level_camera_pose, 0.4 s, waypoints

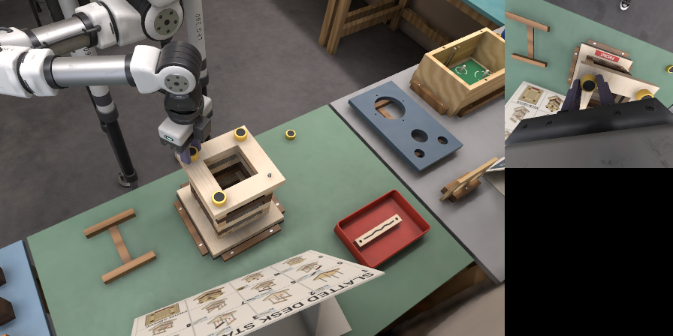R -90 629 460, 0 100 0, 46 0 89, 29. Base. Camera 841, 5 83 56, 100 -6 0
R478657365500600500546500589029 B500500500

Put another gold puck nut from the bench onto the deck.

R478659365500600500556500583000
